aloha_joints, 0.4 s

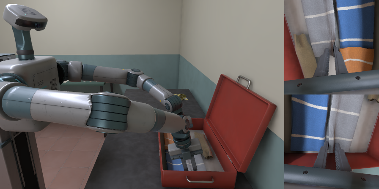R joints 93 19 -119 76 -94 53 -30, 773 -122 31, 28 3 -96, 96 1 29, 20. L joints 82 18 -96 73 -109 69 -31, 776 85 32, 29 -2 -96, -96 -1 -29, 15. Torso joints 681. Base. Camera 603 -814 625, -6 95 -31, 100 6 -1
[1.424, 0.320, -1.684, 1.268, -1.902, 1.197, -0.535, 0.11, 1.631, 0.338, -2.077, 1.321, -1.649, 0.929, -0.517, 0.16, 0.681, 0.000, 0.000, 0.000]

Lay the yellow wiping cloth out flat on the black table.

[1.432, 0.312, -1.673, 1.240, -1.866, 1.218, -0.567, 0.17, 1.633, 0.334, -2.063, 1.299, -1.605, 0.958, -0.560, 0.18, 0.681, 0.000, 0.000, 0.000]
